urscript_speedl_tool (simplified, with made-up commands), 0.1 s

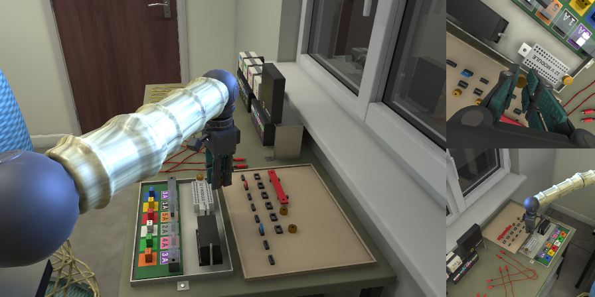R -8 516 719, 1 100 0, -43 0 90, 16. Base. Camera 620, 0 51 86, 100 0 0

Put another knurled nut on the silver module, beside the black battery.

speedl(in_tool([0.127, 0.010, 0.077, -0.02, -0.02, -0.97]), a=5)
rq_move(255)
set_base([0.000, 0.000, 0.00])
